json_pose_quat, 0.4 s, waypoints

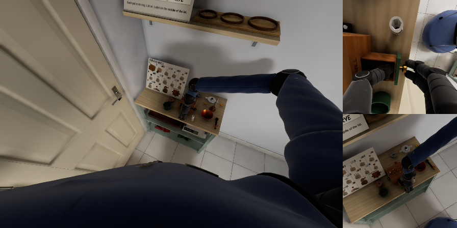R 652 -23 47, -1 12 -99, -97 23 3, 24, tips 0 -24 176, 15 22 178, -15 23 177. Base. Camera 126 4 930, 51 7 -86, 13 -99 0
{"arm": {"position": [0.652, -0.023, 0.047], "rotation": [0.035, -0.618, 0.784, 0.048], "gripper": 0.024, "thumb": [0.000, -0.024, 0.176], "index": [0.015, 0.022, 0.178], "middle": [-0.015, 0.023, 0.177]}, "base": [0.000, 0.000, 0.000]}

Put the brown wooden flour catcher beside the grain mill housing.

{"arm": {"position": [0.652, -0.024, 0.047], "gripper": 0.026, "thumb": [0.000, -0.025, 0.176], "index": [0.015, 0.024, 0.178], "middle": [-0.015, 0.025, 0.177]}}
